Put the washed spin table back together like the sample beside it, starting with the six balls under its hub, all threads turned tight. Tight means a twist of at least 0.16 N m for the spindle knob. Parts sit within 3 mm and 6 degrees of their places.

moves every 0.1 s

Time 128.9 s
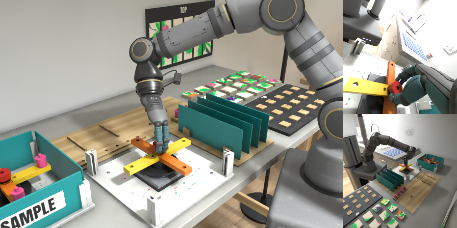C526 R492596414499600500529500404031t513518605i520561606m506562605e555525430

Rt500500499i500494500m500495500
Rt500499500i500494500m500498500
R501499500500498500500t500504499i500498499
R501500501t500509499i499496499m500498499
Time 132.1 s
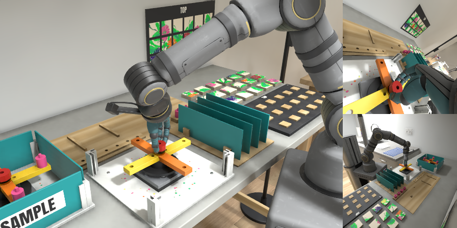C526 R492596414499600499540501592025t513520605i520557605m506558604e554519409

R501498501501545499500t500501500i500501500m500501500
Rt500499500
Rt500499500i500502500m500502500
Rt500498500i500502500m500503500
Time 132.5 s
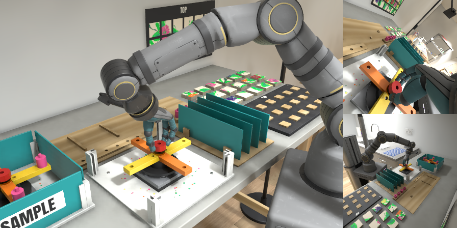C526 R492596414500600500572500569028t512518605i520558605m506559605e548525409

Rt501498500i500503500m500504500
Rt501494499i500506500m500506500
hold
Rt500497500i500504500
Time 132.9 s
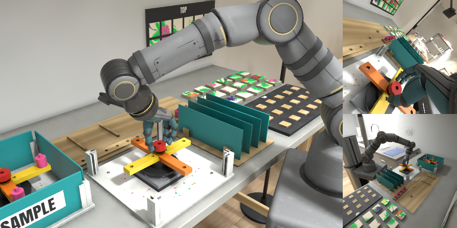C526 R492596414500600500572500569038t513514604i520564605m506565605e548525409

R500500501500496500500
R500500501500475500500
R500500501499451500500e527477500
R501499501499431500500
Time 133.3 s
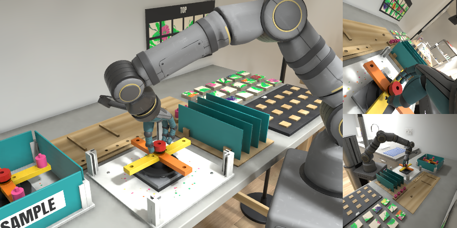C526 R492596415500600500558500582040t513513605i520565605m506566605e550522409

R501499500500421500500
R501499500500418500500
R501499500500418500500m500500501
R501500500500418500500
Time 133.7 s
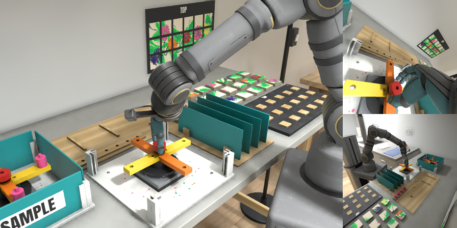C526 R492596415500600499475501597040t513513605i520565605m506566605e568511408

R501500500500421500500
R501500500500433500500
R500499501500449501500
R499499501500461501500
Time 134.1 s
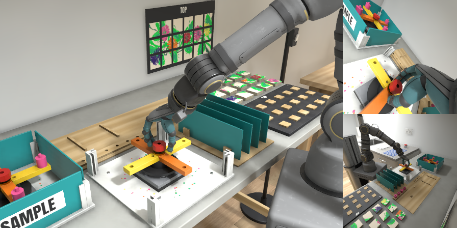C526 R493596414502600500415501552040t513513605i520565605m506566606e582507404

R499499501500467501500
R499499502500469501500
R499499502500470501500
R499499502500470501500
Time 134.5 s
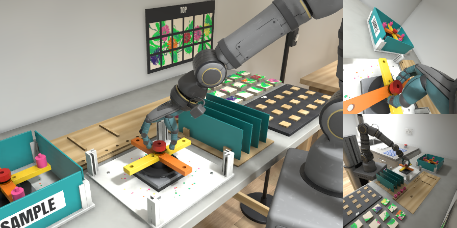C526 R493596414501600500402501520040t513513605i520565605m506566606e584507404

R499499501500469500500
R499500500500468500500
R499500500499468500500
R498499500499463501500
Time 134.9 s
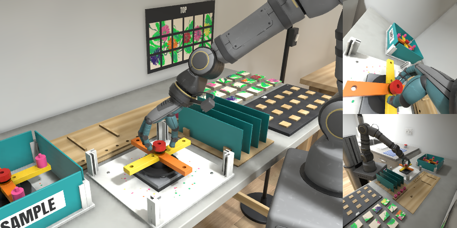C526 R493596414501600501400501491040t513513605i520565605m506566606e582507406

R499499500499449501500
R499499500499434501500
R499499501499423501500e462521549
R499500502499419501500
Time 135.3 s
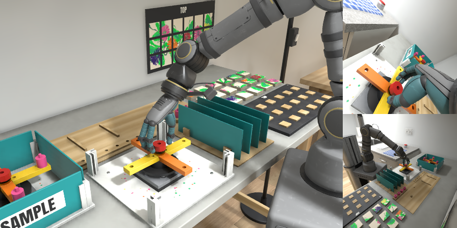C526 R492596414501600500427501431040t513513605i520565605m506566606e574510416

R500500502500418500500
R501500502500418500500t500505500i500495500m500495500
R501501502500418500500t500506500m500494500
R501500502500428499500i500495500
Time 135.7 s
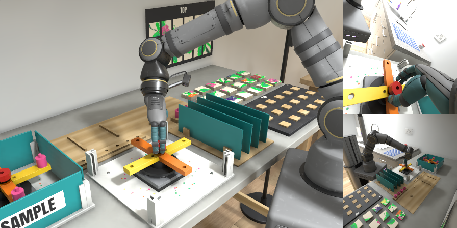C526 R492596414500600500509500400034t513516605i520562605m506562606e559522429

R500500502500451499500t500505500i500495500m500494500
Rt500505500i500495500m500494500
Rt500505500i500495500m500494500
R501500501500498500500t500502499i500499499m500498499
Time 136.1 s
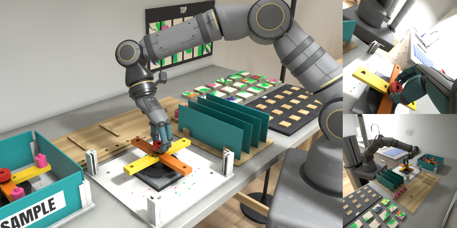C526 R492596414500600500549500413026t513520605i520558606m506558606e551529430

Rt500506498i499498499m499497498
R501500501500509500500t500510497i499496498m499495497
R501499500500532500500t500512497i499495499m500494498
R501499500500556500500
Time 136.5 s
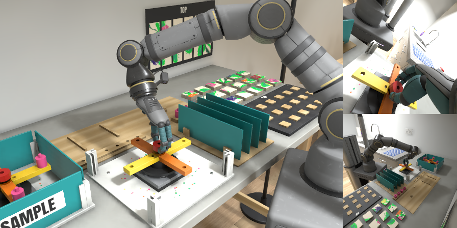C526 R492596414500600500542500409024t513521604i520557605m505558605e553527430

R500499500500573500500m500494498
R500499500500580500500
R500499501500582500500t502511498
R500499501500582500500
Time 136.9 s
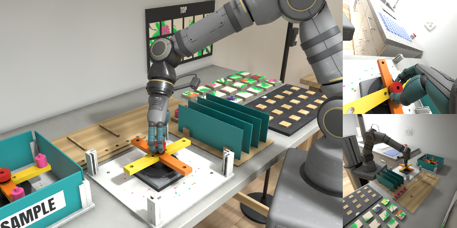C526 R492596414501600500463501407024t512521604i520557605m505558605e568515425

R500499502500582500500
R500499502500576501500
R500499502500562501500
R501500502501547501500
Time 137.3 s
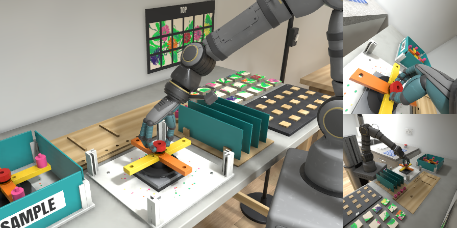C526 R492596414501600500406501465024t513521604i520557605m505558605e580508410

R501500502500536500500
R500500502500532500500
R500500502500530500500
R500499501500529500500
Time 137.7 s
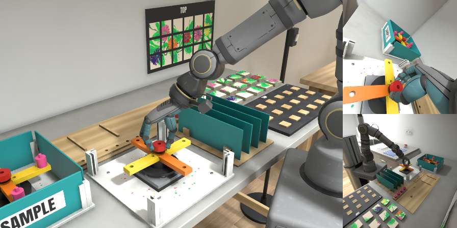C526 R492596414501600500400501500024t514522604i520558605m505559605e583507405

R500500501501529500500t500509498i499493499m500492498
R500500501501529500500
R500500502501530500500
R500500502501530500500
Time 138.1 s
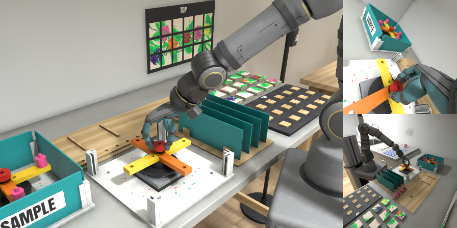C526 R492596414501600499405501531024t513522604i521558606m506559606e584507404

R500500502501537500500
R500500502501552499500
R500499502501567499500
R500499503502577500500
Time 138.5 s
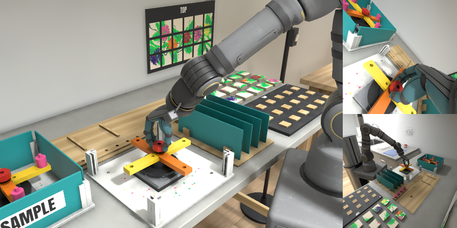C526 R492596414501600498434502575024t514522605i521558606m506559606e578508405

R500499502502581500500
R501500502502582499500
R501500502501583499500
R501500501501582499500
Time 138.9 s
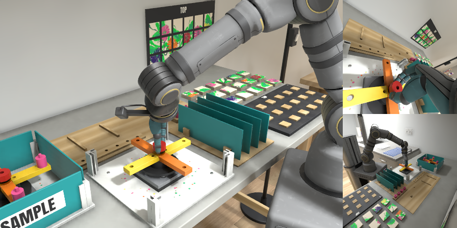C526 R492596414499600499516501599024t514520605i520557605m506557606e559516408

R501500501501571499500t499506498i499498499m500497499e455535506
R501499501501547499500t500501500i500501500m500500499
Rt501499500m500501500
Rt501499500i500502500m500502500
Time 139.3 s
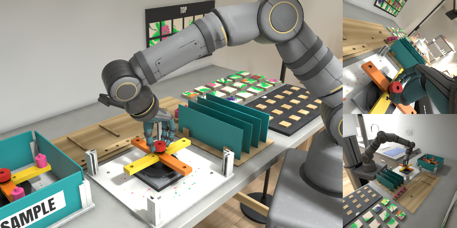C526 R492596414500600500571500570027t513519605i520557605m506558605e548525410

R501499500t501499500i500503500m500502500
Rt501498500i500503500m500503500
Rt500493500i500508500m500507500
R501499501500500500500t500494500i500506500
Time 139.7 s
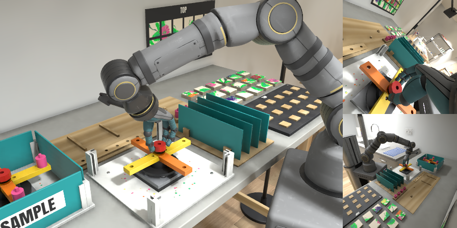C526 R492596414500600500572500569031t514517605i520560605m506561605e548525410

Rt499496500
Rm500501500
R500500501500497500500
R500500501500478500500
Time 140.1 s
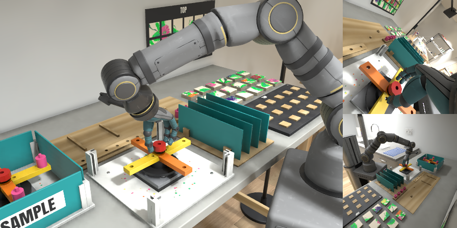C526 R492596414500600500572500569041t513512605i520566605m506566606e548525410

R500500501500454500500t500501500
R500499501500433500500
R501499501500422500500
R501499500500418500500
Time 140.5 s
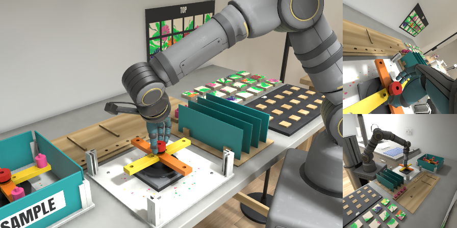C526 R492596415500600500522500598040t513513605i520566605m506566606e558517408

R501499500500418500500
R501499500500418500500
R501500500500420500500
R501500500500432500500
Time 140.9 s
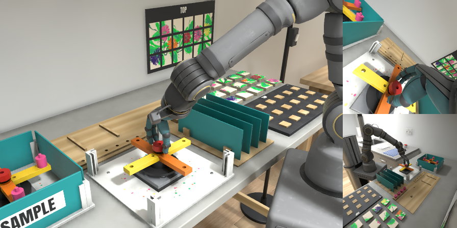C526 R492596414501600499438501578040t513513605i520566605m506566606e577508405

R501500501500447501500
R499499501500461501500
R499499501500467501500
R499499501500470500500
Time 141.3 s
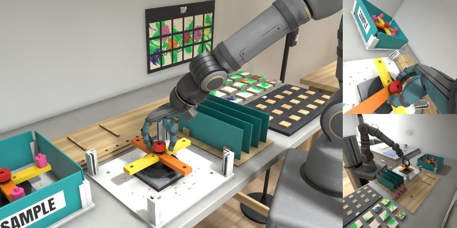C526 R492596414501600500407501537040t513513605i520566605m506566606e584507403

R499499502500470500500
R499499502500470501500
R499499502500469501500
R499500501500469501500
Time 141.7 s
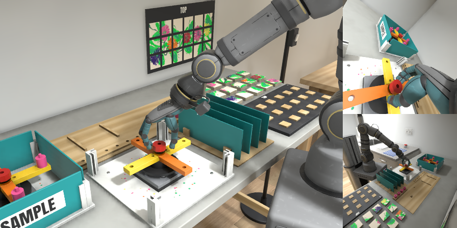C526 R493596415501600500400501505040t513513605i520566605m506566606e584507405

R499500500500468501500
R498499500499465501500
R498499500499451500500
R499499500499437500500e471512539
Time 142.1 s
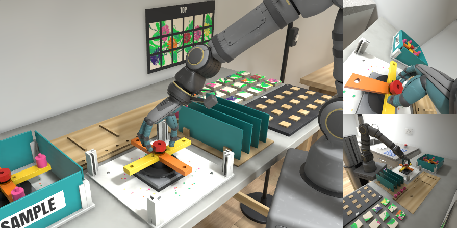C526 R492596414501600500405501468040t513513605i520566605m506566606e580508409

R499500500500425500500
R500499501499420501500
R500500502499418501500
R501500502499418500500t500504500i500496500m500496500
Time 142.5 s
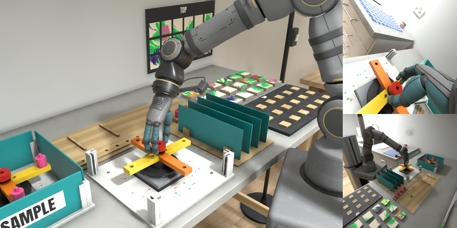C526 R492596414500600500460500408040t513513605i520566605m506566606e568515424

R501501502500418500500t500506500i500495500m500494500
R501500502500424499500i500495500
R500500501500446499500t500506500i500494500m500494500
R500500501500470499500t500505500i500494500m500494500
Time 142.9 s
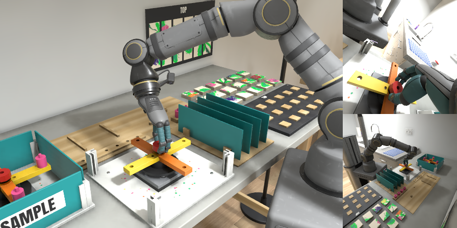C526 R492596415500600500541500409029t513518605i520560605m506560606e553527430

Rt499500500i500494500m500499500
Rt499502499i499499499m500498499
Rt500507498i499498499m500497498
R501500501500505500500t501512497i499496499m500495498
